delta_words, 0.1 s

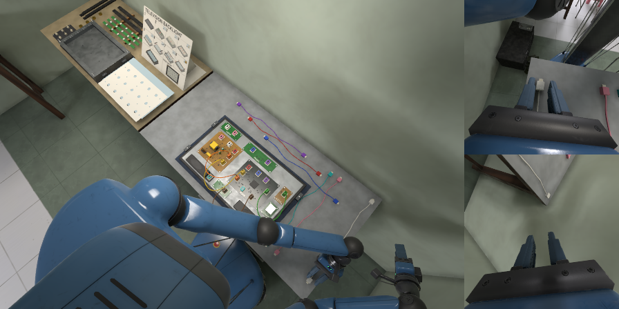R 572 1000 21, 37 59 72, -22 -69 68, 28. L 271 1112 -77, -50 71 -49, -70 0 71, 28. Base. Camera 1155, -5 92 39, 100 6 0

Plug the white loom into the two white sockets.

R right 0 L left 4 down 15 near 5 ccw 1 B500500500
